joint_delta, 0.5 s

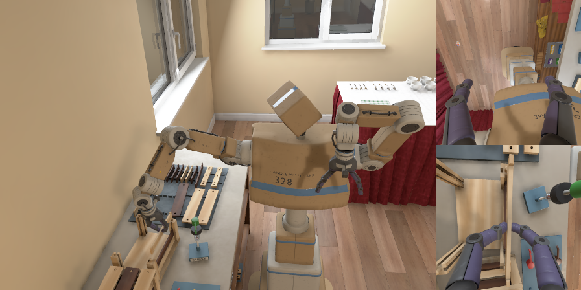R joints -36 137 -18 88 -38 50 28, 262 -575 188, -25 11 -96, 10 99 8, 0, tips 0 -7 145, 0 9 146. L joints 152 17 -94 108 -84 60 -87, 252 132 438, 0 0 -100, 0 -100 0, 126, tips 0 75 146, 0 -74 147. Torso joints 533. Base. Camera 1357 -79 1271, -85 -17 -50, -16 98 -6

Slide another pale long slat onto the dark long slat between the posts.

R485487508498508485504500t500527484i500462473 L500500499500500500499500 B500500500
